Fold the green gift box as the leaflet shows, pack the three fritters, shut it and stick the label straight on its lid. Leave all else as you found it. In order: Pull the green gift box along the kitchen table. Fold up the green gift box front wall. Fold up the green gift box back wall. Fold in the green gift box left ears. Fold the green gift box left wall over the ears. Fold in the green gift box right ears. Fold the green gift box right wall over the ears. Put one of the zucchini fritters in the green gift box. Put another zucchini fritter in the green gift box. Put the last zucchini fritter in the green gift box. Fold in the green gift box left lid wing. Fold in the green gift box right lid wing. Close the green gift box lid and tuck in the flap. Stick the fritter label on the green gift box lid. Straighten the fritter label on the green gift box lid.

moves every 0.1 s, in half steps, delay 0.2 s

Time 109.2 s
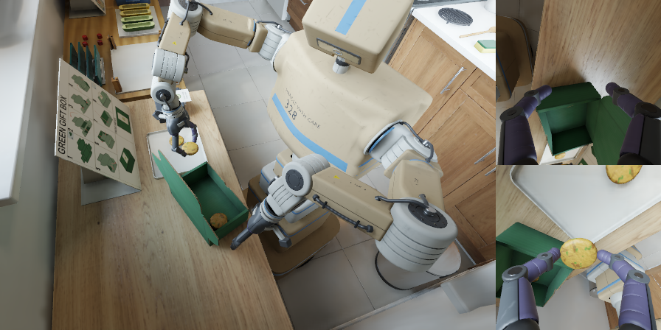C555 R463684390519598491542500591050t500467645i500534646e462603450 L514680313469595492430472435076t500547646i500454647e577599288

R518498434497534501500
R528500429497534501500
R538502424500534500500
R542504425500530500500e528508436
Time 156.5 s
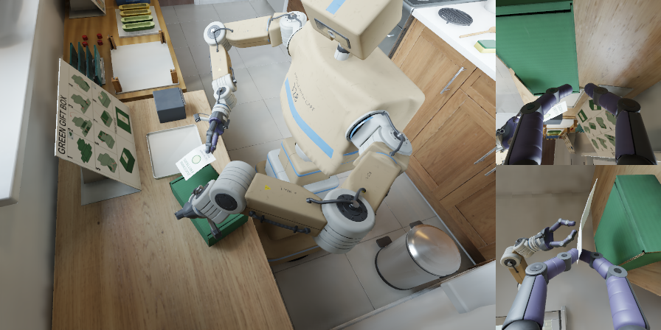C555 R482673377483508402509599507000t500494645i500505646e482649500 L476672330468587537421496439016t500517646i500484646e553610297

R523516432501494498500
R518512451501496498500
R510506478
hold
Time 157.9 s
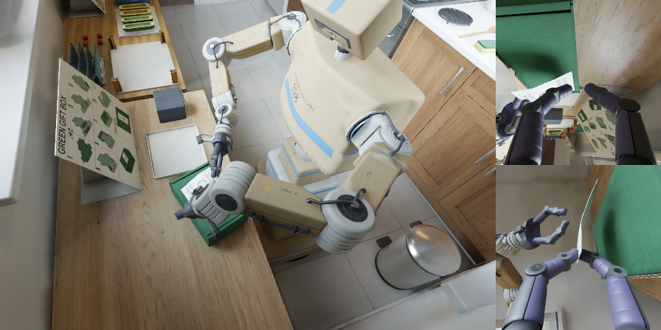C555 R488678360489510401511599508000t500494645i500505646e482654482 L476672330468587537421496439016t500517646i500484646e553610297

R502524501507500492500 L508528551512498508500
R502522501511500487500 L508532558515500511500
R503516503515500482500 L509530556513500511500
R503512503518500479500 L508530551511500510500
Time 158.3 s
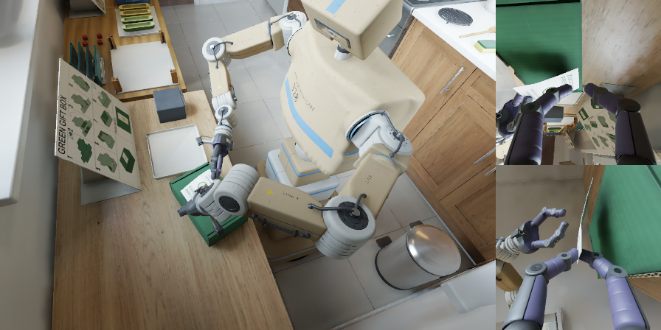C555 R488681360489512401514598511000t500494645i500505646e482653481 L476675335465585540421497438016t500517646i500484646e554614295

R503512503520500477500 L506528544510500508500
R503510503521498475500 L504526531505500504500e496518501
R503508503518500477500 L503526522
R501504503511500487500 L502524513
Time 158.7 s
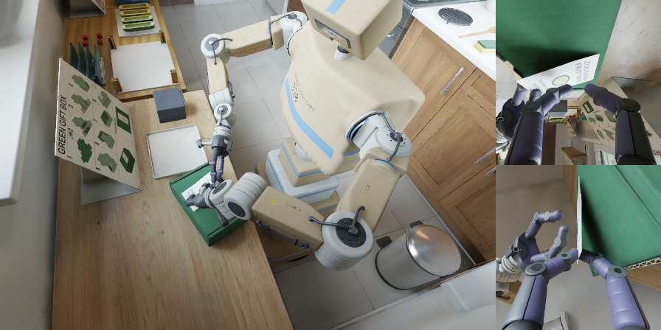C555 R488685360492526404529593523000t500494645i500505646e481649480 L477682346460579547422497438016t500517646i500484646e557623292

L502522507
R501498503 L501522503
L502520501
L504516501
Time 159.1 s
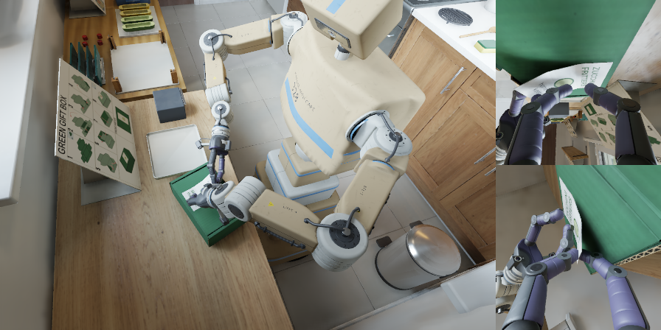C555 R488687361496535406539587530000t500494645i500505646e480645479 L477688349459578547421497438016t500517646i500484646e556625293

R501498503500500500500
Li500497502
hold
R503496503t500515493i500478488 L503510499t500504500i500492503
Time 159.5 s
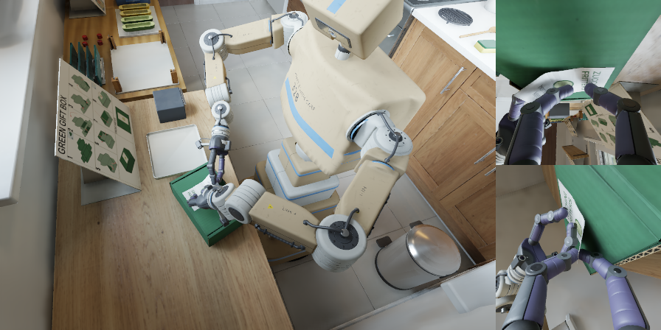C555 R488687361495536407540586531000t500494645i500505646e480645479 L477690349459577548421496438014t500517646i500486645e556627292

Rt500505498i500492497 Li500491503
Rt500499500i500501500 Lt500505500i500491503
Rt500497500i500503500 Lt500502500i500491503
Rt500496499i500505499 Lt500502501i500490504
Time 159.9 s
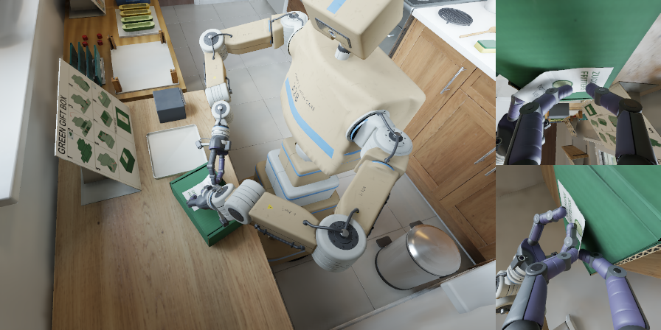C555 R488687361495536407540586532000t500494646i500505646e480644479 L477690349459577548421497438018t500519646i500484645e556627292

Rt500492500i500509499 Li500490504
Rt500494500i500510499 Li500489504
Ri500510500 Li500488504
Ri500510500
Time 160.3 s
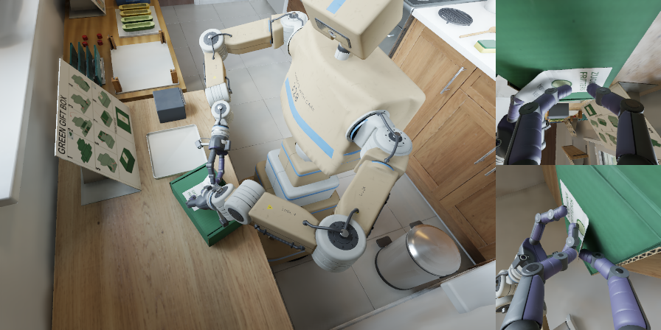C555 R488687360495536407540586531004t500488645i500509646e480644479 L477690349459577548421496438020t500520646i500483645e556627292

Ri500510500 Li500487504
Ri500510500
R508506509t500500501i500510501 Li500486504
R509506510i500510501 Lt500502501
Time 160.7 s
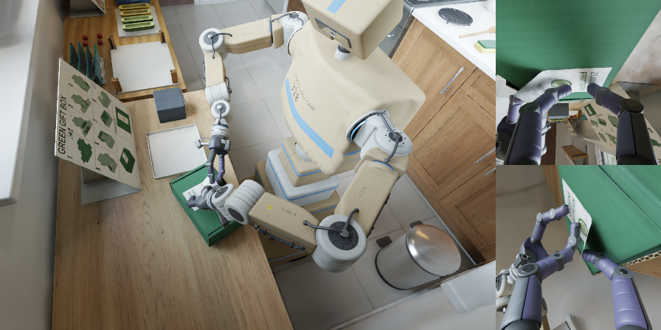C555 R488686360495536407540586531011t500485645i500512646e480644479 L477690349458577548422496438021t500520646i500483646e556627292

R511506512i500511501 Li500485504
R513504513i500511502
R515504513 Li500485504
R515504513
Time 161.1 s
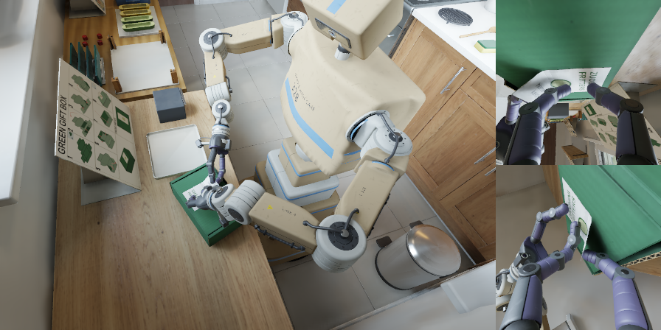C555 R489686361495536407540586531012t500485646i500513645e479644479 L477690349458577548422496438022t500520646i500482646e556627292

R515504511i500510501
R515504511
R515504511 Li500490503
R515502513 Li500492503
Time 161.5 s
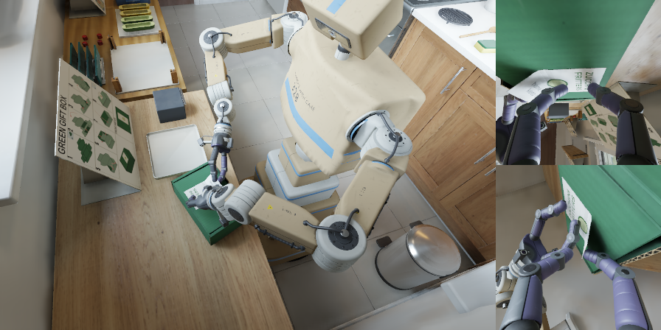C555 R490686362495536407540586531014t500485646i500515646e479644480 L477690349459577548421496438027t500521647i500477647e556626292

R518502516i500509501 Lt500499499i500494502
R520498523 Li500496502
R511490535501500498500 Li500497502
R500482549504500495500i500507502 Li500498501
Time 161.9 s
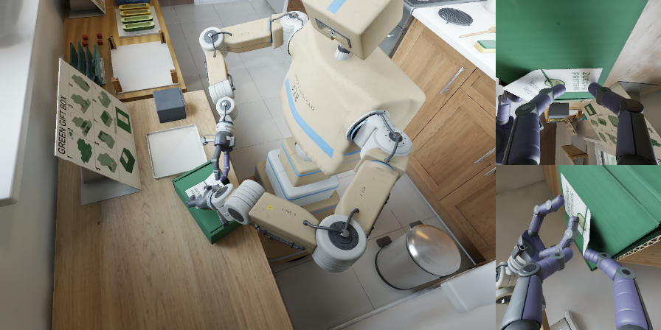C555 R492685364495536407540586531015t500485646i500516646e479644482 L477690349459577548421497438031t500522647i500474648e556626292

R485466564508500490500i500496500 Li500499501
R474458578511498487500i500493499e495436577
R469454585511498485500i500493499e503428579 Li500500501
R471456579511500487500i500495499 Li500501501
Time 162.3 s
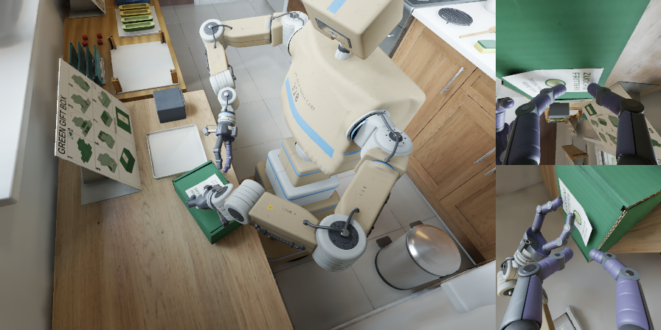C555 R492682374496539408543584534022t500485646i500523648e479640492 L477690349459577549421497438029t500521646i500475648e556627293

R482472549507500492500 Li500502501
R494488517 Li500503501
R500496500 Li500503501
Li500503500
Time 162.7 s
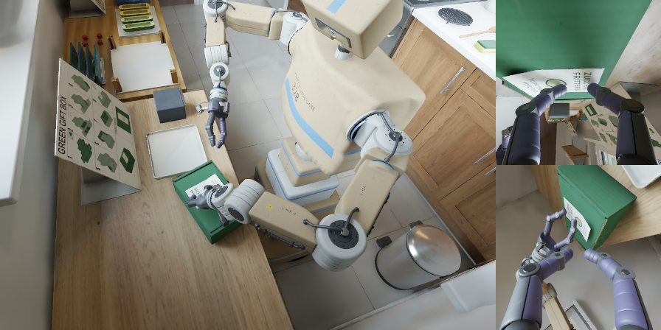C555 R487674390500545411550577539014t500485646i500515647e480628506 L477690349459577548421497438028t500521646i500476647e556627293

Li500504500
Lt500496499i500509498
Lt500493498i500512496
R501498498 Li500513496
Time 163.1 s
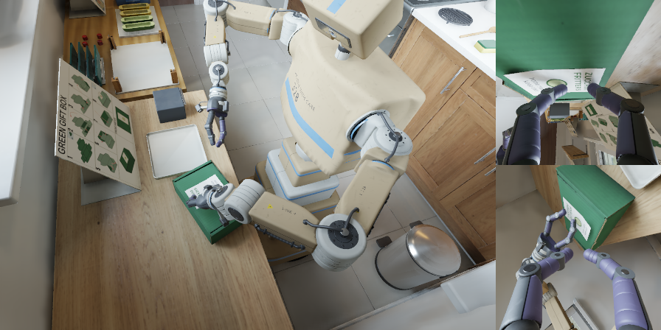C555 R487674390501545411550577539014t500485646i500515647e480627507 L477690349459577549421497438027t500521646i500477647e556627293

Li500511497
Lt500500501i500503500
Lt500508503i500492503
R504498501 Lt500509503
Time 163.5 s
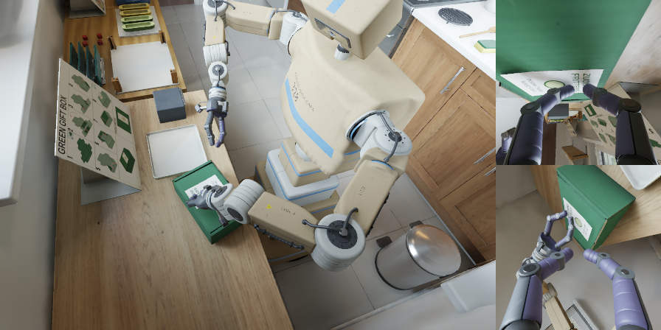C555 R486674390501545411550577539014t500485646i500515647e480627506 L477690349459577548421496438009t500514643i500488644e556627293

Rt500488500i500511500 L504498499497500495500t500510503
Rt500487500i500513500 L498482499492500493500i500493502
L513476517489502490500t500508503i500494502
L549484548489502490500t500500501i500498500
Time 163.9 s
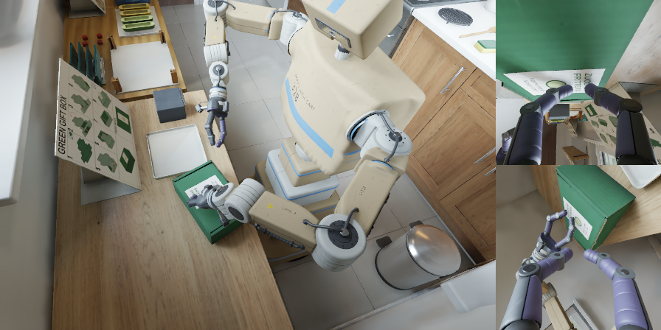C555 R487674390501545411550577539019t500482647i500517647e480627506 L477690349459578547421496438018t500519645i500483646e555626293

L557502551490500492500t500496499
L532518525i500501499
L506520506499500497500i500501500
L500510500
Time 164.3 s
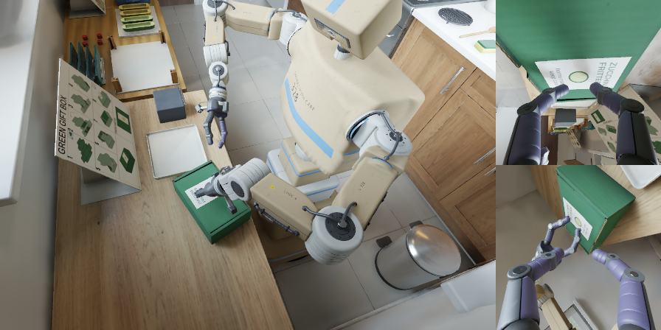C555 R487674390501545411550577539039t500472646i500528647e480627506 L485688356465584541421496439027t500523647i500479647e553622295

L503498499
L503484499
L492478510
L480486527
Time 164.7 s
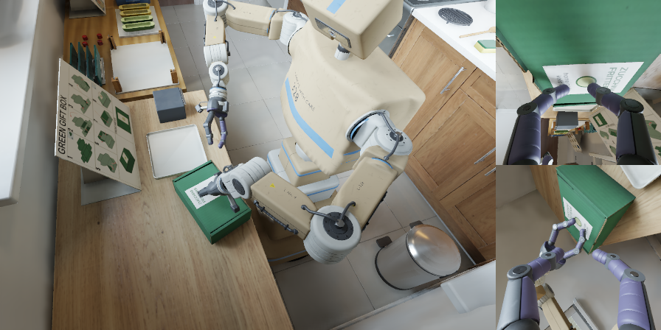C555 R487674390501545411550577539040t500472646i500528647e480627506 L486690357465585540421497439024t500521646i500480646e552623295

L482502530
L490518516
L499520504
L503508499
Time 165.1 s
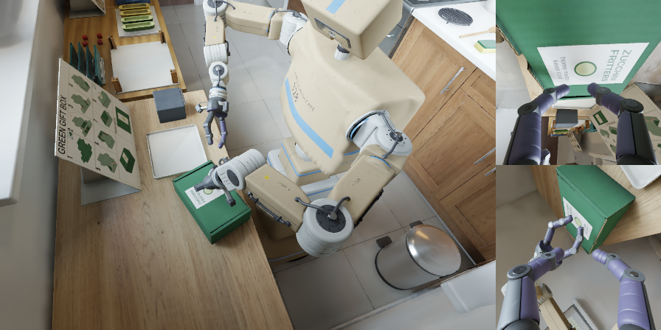C555 R487674390501545411550577539040t500472646i500528647e480627506 L482688361466585540421497439024t500521646i500480647e548622299

L504498499e499490502
L503484499e501484503
L487478487
L461484466
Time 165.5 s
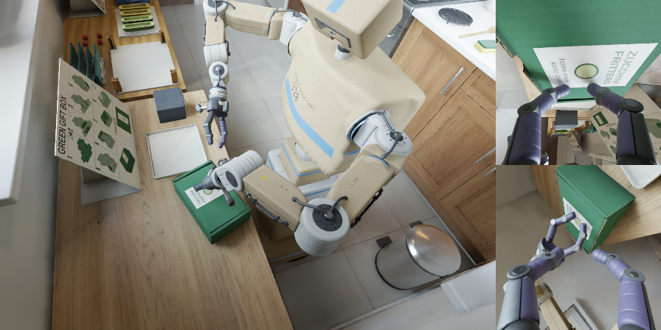C555 R487674390501545411550577539040t500472646i500528647e480627506 L482690361465585540421497439024t500521646i500480646e548622299

L455498464
L477518482
L497520497
hold
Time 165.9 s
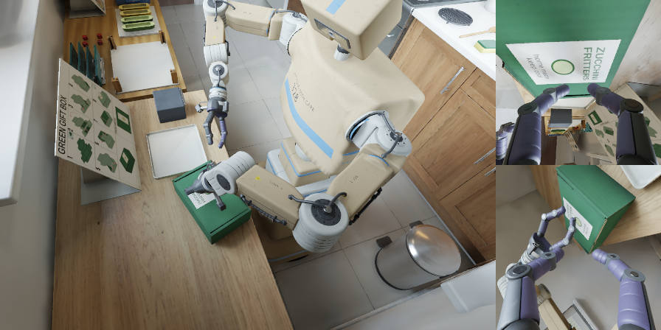C555 R487674390501545411550577539040t500472646i500528647e480628506 L475688356466585540421497439024t500521646i500480647e546621300

L504498499
L504484499
L519478481
L544486450
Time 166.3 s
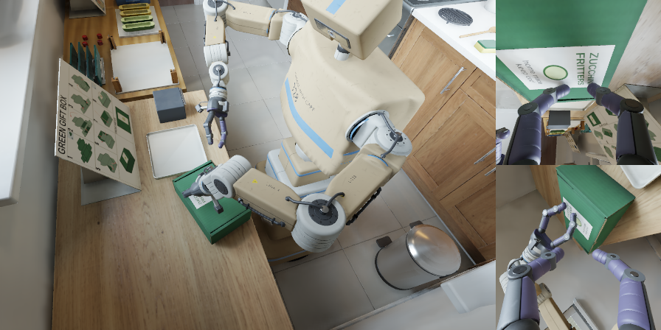C555 R487674390501545411550577539040t500472646i500528647e480628506 L474690355465585540421497439024t500521646i500480646e546622301

L546502446
L524518472
L509520492
L502508501
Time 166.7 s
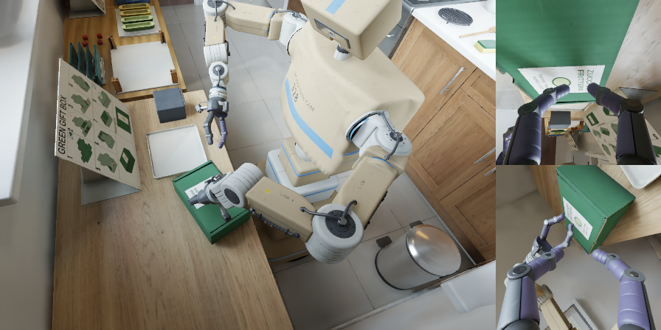C555 R487674390501545411550577539040t500472646i500528647e480628506 L481688347465585540421496439024t500521646i500480647e553621294

L502498501
L502484501
L516478514
L545488536
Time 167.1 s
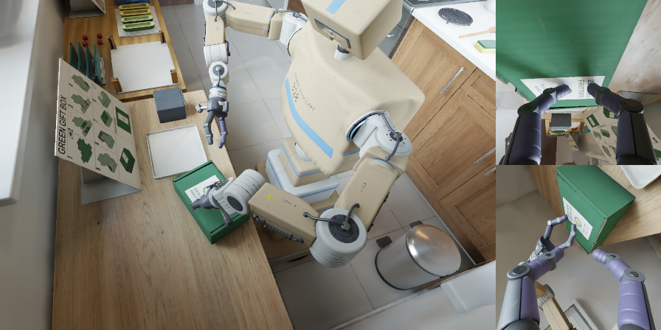C555 R487674390501545411550577539040t500472646i500528647e480628506 L481690346465585540421497439024t500520646i500480646e554623294

L549504537
L527520522e501508498
L506520506
hold
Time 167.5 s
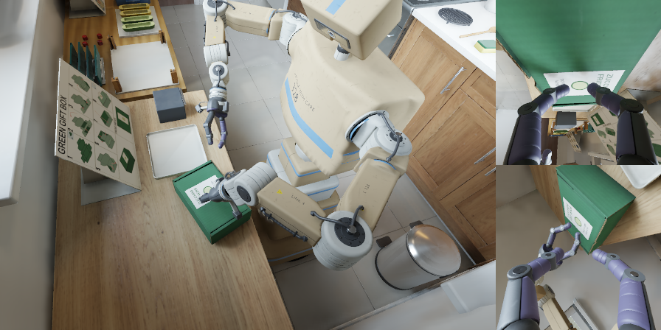C555 R487674390501545411550577539040t500472646i500528647e480628506 L488688351465585540421496439024t500521646i500480647e557622292

L505488497
L511456491497500497500
L520424486
L535410478497500497500
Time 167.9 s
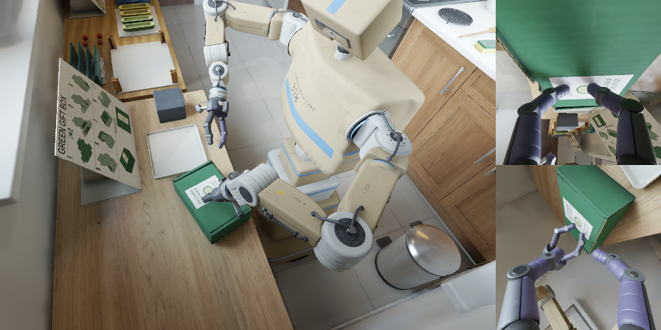C555 R487674390501545411550577539040t500472646i500528647e480628506 L489690352465585540421497439024t500521646i500480646e557622292

L546408471495500496500
L551406467495500496500
L541426474
L520464490
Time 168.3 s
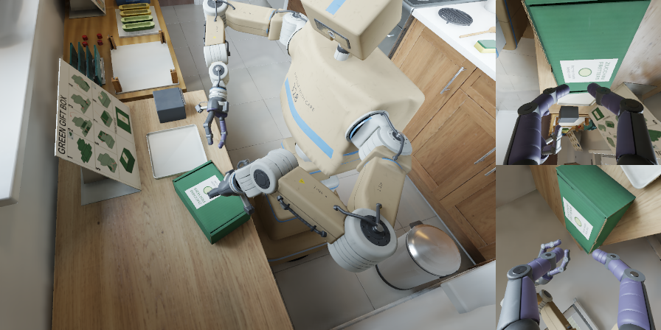C555 R487674390501545411550577539040t500472646i500528647e480628506 L496672347466586537421496439024t500521646i500480647e563613289

hold
L501496503
hold
hold
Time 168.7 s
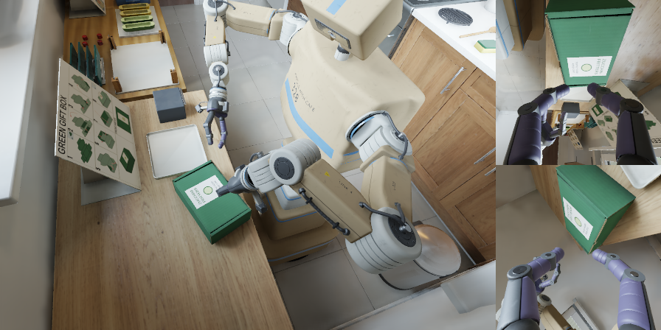C555 R487674390501545411550577539040t500472646i500528647e480628506 L501663343467587537421496439024t500521646i500480647e568608288

hold
L501496503
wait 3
R494478538t500488500i500511500 L527486477t500512500i500488500
R484458573t500484500i500516500 L551474454t500519500i500481500e559490482
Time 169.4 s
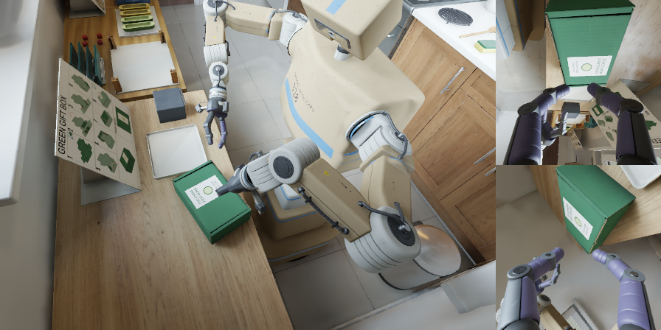C555 R487674390501545411550577539040t500472646i500528647e480628506 L501663343468587537421496439024t500521646i500480647e568608288

R481450587 L562468447e571484484
R481454580 L556470451e563490488
R490472547 L535482472
R496488518 L512494489
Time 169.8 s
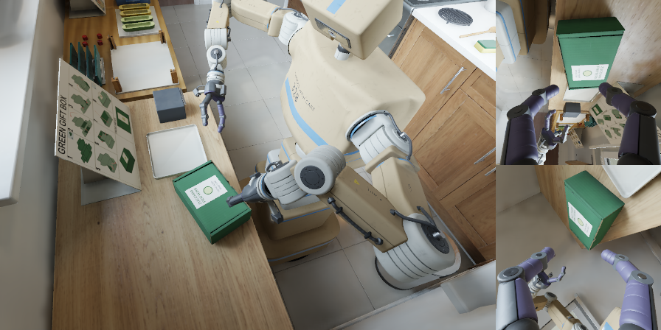C555 R483666404500545411550577539069t500457646i500542647e486623520 L511658334467587536421496439058t500538646i500463647e580607285

hold
hold
hold
hold
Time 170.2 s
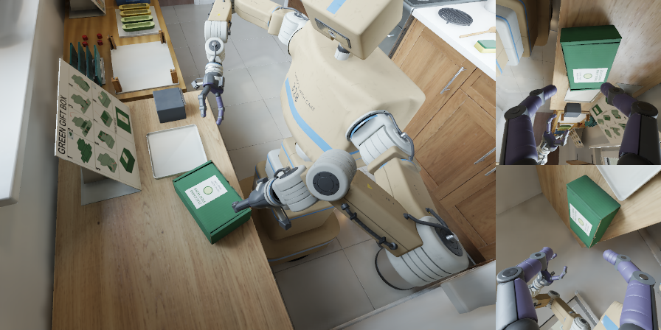C555 R482664408501545411550577539071t500456646i500543647e489622526 L513657331468587537421496439061t500540646i500461646e585607284

hold
L502496501
hold
hold
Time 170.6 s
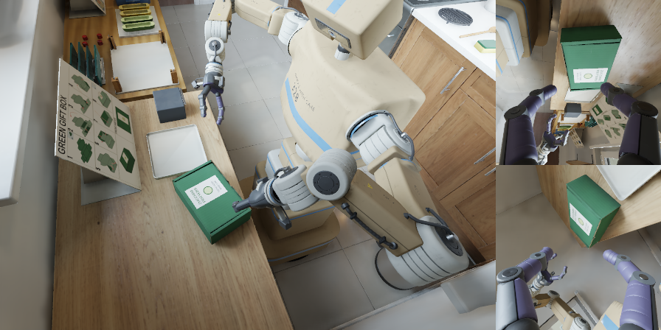C555 R482664408501545411550577539071t500456646i500543647e489622526 L514657331468587537421496439061t500540646i500461646e585606284

hold
hold
hold
hold
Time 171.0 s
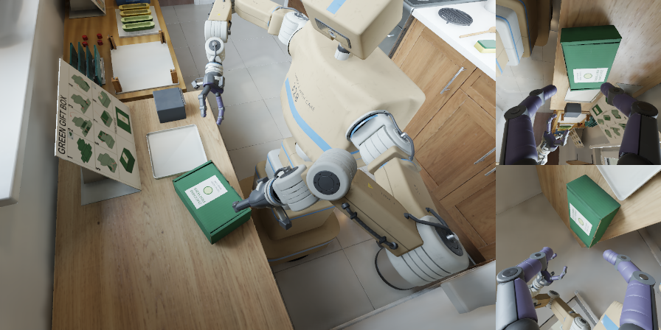C555 R482664408501545411550577539071t500456646i500543647e489622526 L514656331468587537421496439061t500540646i500461646e585606284

done
